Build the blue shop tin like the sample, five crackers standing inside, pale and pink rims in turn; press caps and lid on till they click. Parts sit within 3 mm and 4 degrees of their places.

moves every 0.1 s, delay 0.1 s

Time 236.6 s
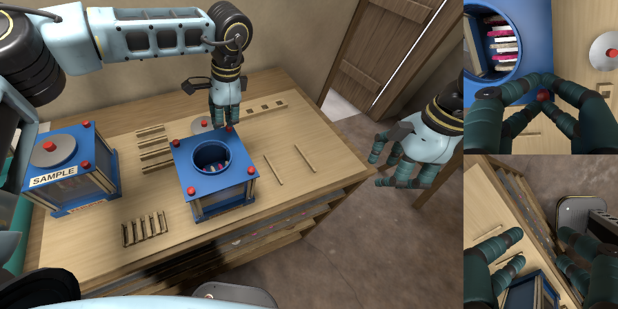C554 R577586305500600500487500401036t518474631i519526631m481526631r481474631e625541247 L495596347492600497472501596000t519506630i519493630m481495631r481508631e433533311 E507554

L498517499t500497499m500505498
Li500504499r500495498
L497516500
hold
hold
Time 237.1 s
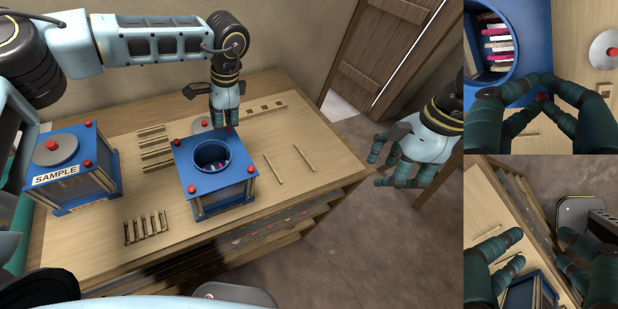C554 R577586306500600500487500401036t518474631i519526631m481526631r481474631e625542249 L495598349493600499472499596000t519506630i519493630m481495630r481509630e432534313 E507554

hold
L497505500t500498499
L495495499
L485485496m500505499
L471477489
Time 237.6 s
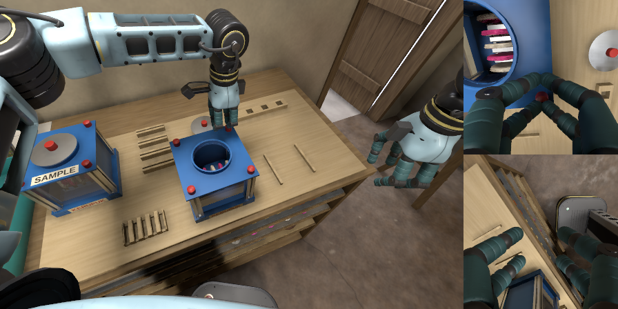C554 R577586306500600500487500401036t518474631i519526631m481526631r481474631e625541248 L494598348493600498472500596000t519506630i519493631m481495631r481508630e432533311 E507554

L453478480t500499499i500503498
L438486472
L430494470
L431500472i500503499
L444508478
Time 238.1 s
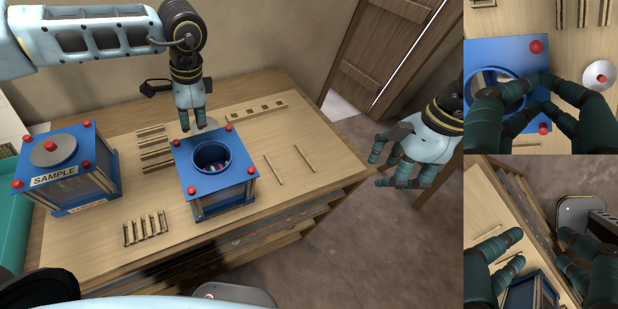C554 R577586305500600500487500401036t518474631i519526631m481526631r481474631e626542247 L474592340492600499472499596000t519507630i519493630m481495631r481508631e414530305 E507554

L461515484
L478520489e482507489
L490521494e494505497
L496520497m500504498
L498518498r500496498
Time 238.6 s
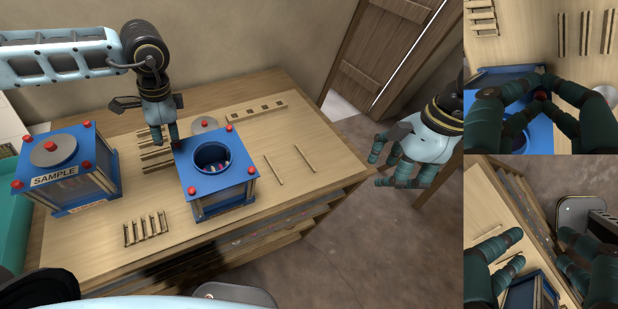C554 R577586305500600500487500401036t518474631i519526631m481526631r481474631e626542247 L461597335492600498472500596000t519507630i519493630m481496630r481508631e400533297 E507554

L497518499
Lt500497500
Lm500500501
Li500504499
Lr500494499
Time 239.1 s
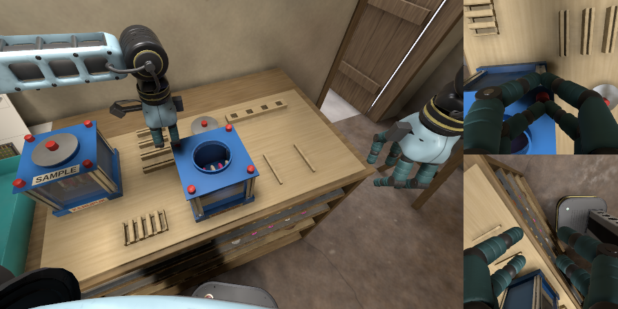C554 R577587306500600500487500401036t518474631i519526631m481526631r481474631e625542249 L461599336494600500472498596000t519506631i519493631m481498627r481510630e399534298 E507554

hold
L497509501i500504498
L497499501
L497494501
L498493501
L499489499t500499499
L499483497
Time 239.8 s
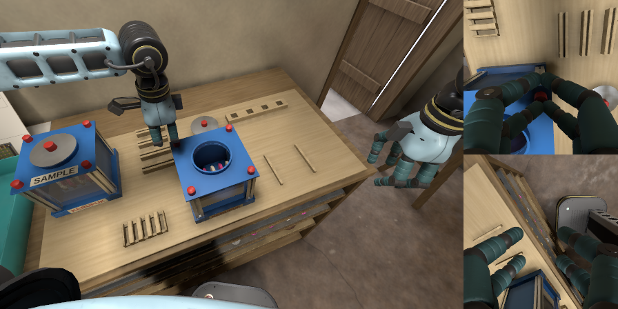C554 R577586306500600500487500401036t518474631i519526631m481526631r481474631e625541247 L461597335493600498472500596000t519506631i519493631m481496629r481509631e400533296 E507554

L500479497
L500478498
L500482500
L500488500
L499495499
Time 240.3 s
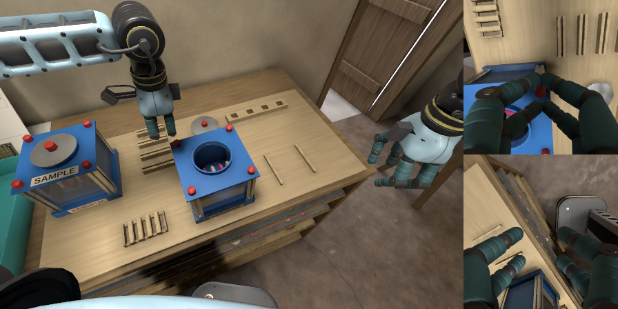C554 R577586305500600500487500401036t518474631i519526631m481526631r481474631e625541247 L461590335492600498472500596000t519507630i519493630m481495630r481509631e400531296 E507554

hold
hold
hold
L501495503500504501500i500503499m500502499
L503492510500509502500t500505501i500496501m500495501r500503500
L506497521499519504500t500518501i500483501m500482502r500515501
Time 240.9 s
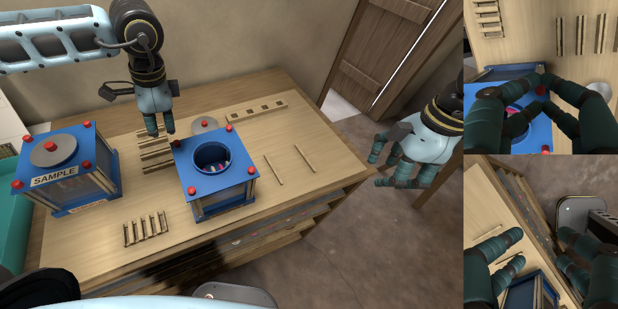C554 R577586305500600500487500401036t518474631i519526631m481526631r481474631e626542247 L461589335492600498472500596000t519507630i519493630m481495630r481509631e400531296 E507554

L509508531499529505500t500525501i500475501m500474501r500523501
L512518540500537507500t500520500i500478500e533503522
L513523545501542508500t500510499i500487499e536504522
L513525547503544508500i500495499r500504499
L513525547504545508500t500500499i500499500
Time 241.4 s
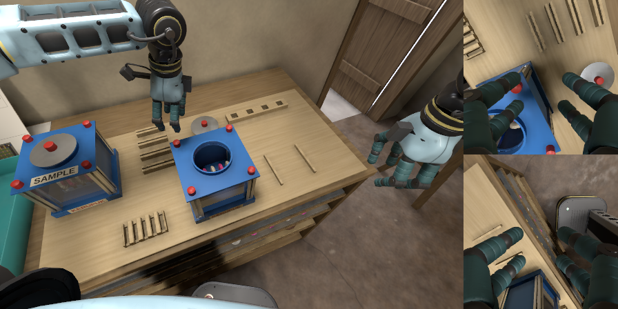C554 R577586305500600500487500401036t518474631i519526631m481526631r481474631e625541247 L465593350483599502517501599047t519532631i519468631m481470631r481531632e413531304 E507554

L513525547505545508500t500499500m500500499
L513525548506545507500i500501500m500501500
L512525548507545507500
L512526548507546506500t500499500i500501500
L512526548508546505500t500499500i500501500r500499500
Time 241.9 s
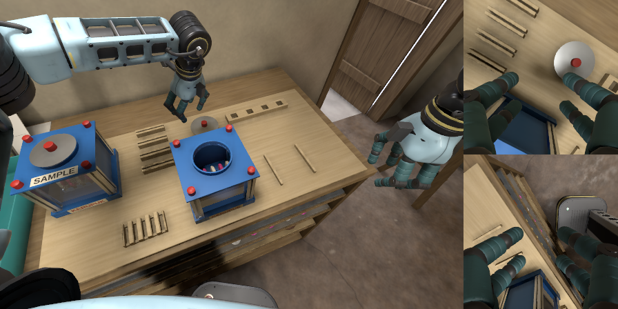C554 R577586305500600500487500401036t518474631i519526631m481526631r481474631e625541247 L470602368479596518567500575046t519531631i519468631m481469631r481531631e423535309 E507554

L512527547509545504500i500501500
L510532544509542503500i500501500
L508539538508536502500
L505540526506525501500
L503536514504515500500
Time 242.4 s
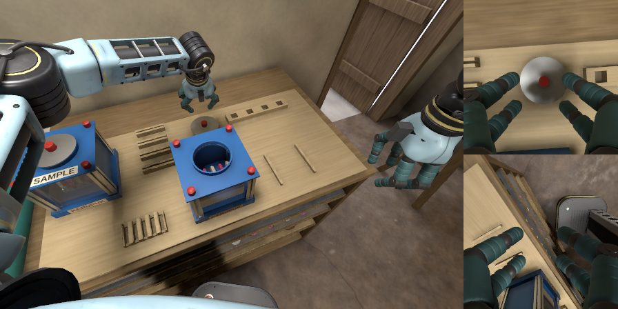C554 R577586305500600500487500401036t518474631i519526631m481526631r481474631e625541247 L475614387490593536597501524045t519530631i519469631m481470631r481530631e429544312 E507554

L501524505
L499513501502503499500
hold
L499501499
hold
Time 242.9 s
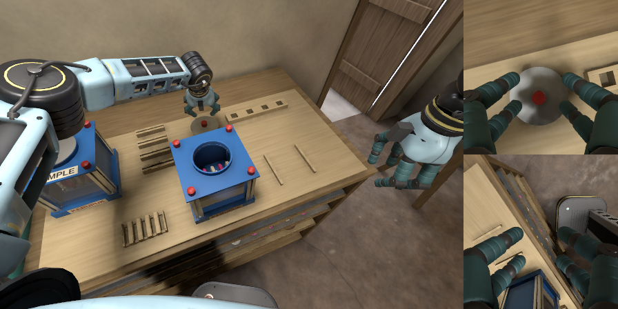C554 R577586305500600500487500401036t518474631i519526631m481526631r481474631e625541247 L476623391496591540599500511044t519530631i519470631m481470631r481530631e431550312 E507554

hold
L498511500
L497521500
L497530500
L498530500
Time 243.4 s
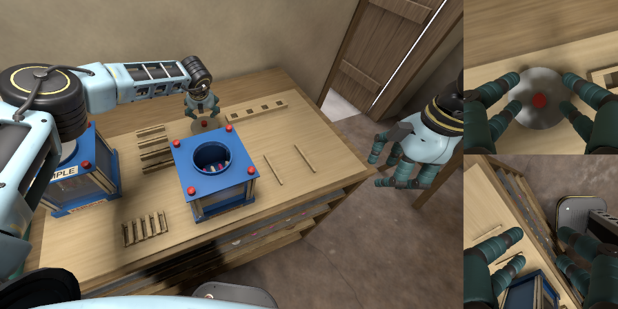C554 R577586305500600500487500401036t518474631i519526631m481526631r481474631e625541247 L475627391496591540599500511044t519530631i519470631m481470631r481530631e431551313 E507554

L498521499
hold
hold
hold
hold
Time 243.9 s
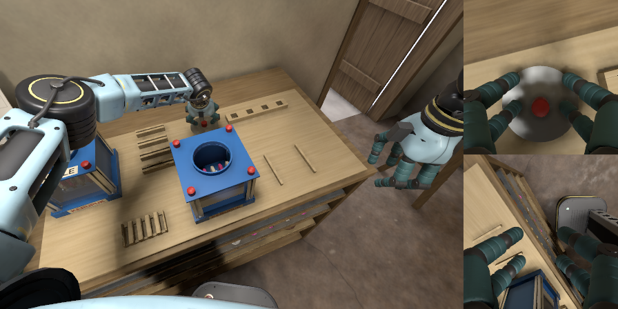C554 R577586305500600500487500401036t518474631i519526631m481526631r481474631e625541247 L475634391496591541599500511044t519530631i519470631m481470631r481530631e433556312 E507554

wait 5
L499500499500500501500t500488500i500512500m500512500r500488500
L499501499
Lt500488500i500512500m500512500r500488500
Lt500497499i500505499m500505499r500496499
Lt500491497i500514495m500514495r500487495
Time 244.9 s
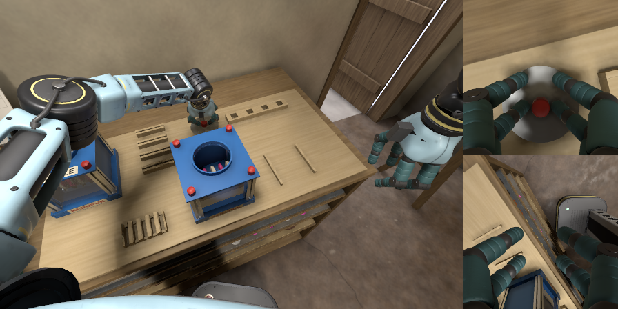C554 R577586305500600500487500401036t518474631i519526631m481526631r481474631e625541247 L475635391495591540599500511022t519519631i519480631m481480631r481519631e434556312 E507554

Lt500497500i500504499m500504499r500496499
Lt500492497i500513495m500514495r500486495
L499497498t500488495i500518492m500523490r500476490
L499489498t500486493i500521489m500527486r500473486
L499477498t500491495i500514492
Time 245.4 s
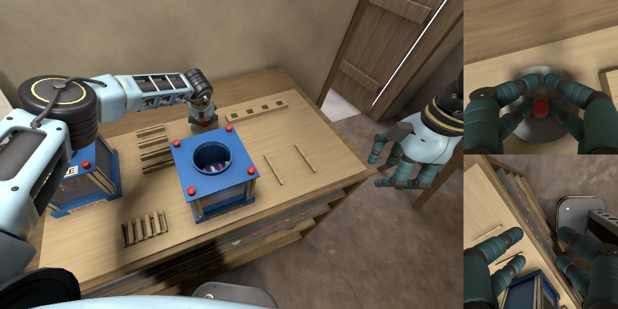C554 R577586305500600500487500401036t518474631i519526631m481526631r481474631e625541247 L475635391495591540599501511000t519508627i519495626m481484630r481516630e434556312 E507554

L499460498t500497499i500505497m500519492r500482492
Re500501502 L499445496t500504502i500495502m500509497r500491497e490470499
Re500497500 L501433490t500508503i500489504m500503499r500498500
L502427482
L505427470t500498499i500503499m500514495r500487495
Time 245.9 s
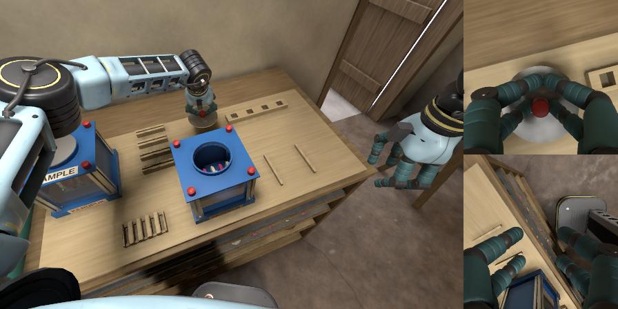C554 R577586305500600500487500401036t518474631i519526631m481526631r481474631e625542247 L475619390495591541599501511002t519511629i519492628m481483631r481517631e429547312 E507554

L507432458t500488495i500517491m500524489r500476489
L511443445t500485493i500521488m500527486r500472486
L513454435499499500500t500490495i500515491r500473486e479468485
L515466427t500498499i500504498m500518492r500481492
L515476423t500505502i500495503m500509497r500491497
